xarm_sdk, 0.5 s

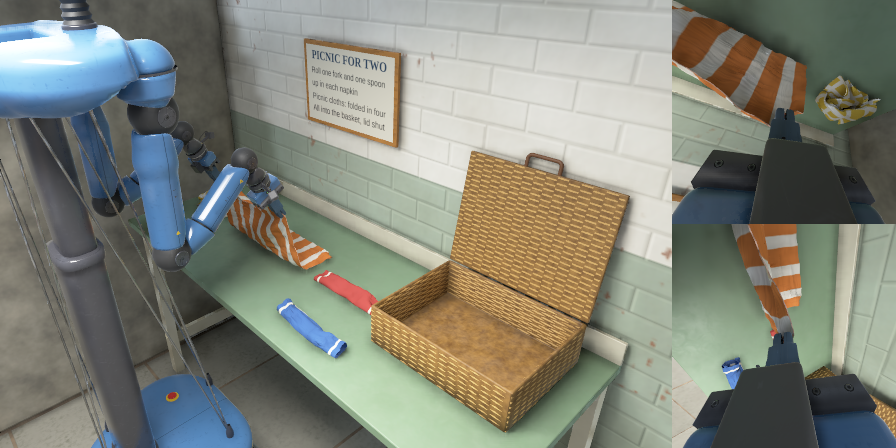R 427 -183 1054, 47 0 -89, 89 0 47, 2. L 428 183 1055, 47 0 -88, -19 98 -10, 2. Base. Camera -392 -1383 1772, 58 67 -47, 74 -67 -3
right.set_servo_cartesian([427.4, -182.8, 1054.4, 152.3, 0.0, 90.1])
right.set_gripper_position(18)
left.set_servo_cartesian([428.0, 183.2, 1055.0, -173.6, 27.1, -166.1])
left.set_gripper_position(14)
base.move(0.0, 0.0, 0.0)

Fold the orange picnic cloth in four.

right.set_servo_cartesian([375.2, -183.0, 1014.5, 160.8, -0.3, 90.2])
right.set_gripper_position(31)
left.set_servo_cartesian([375.9, 183.5, 1015.2, -175.9, 18.8, -167.0])
left.set_gripper_position(28)
base.move(0.0, 0.1, 0.0)
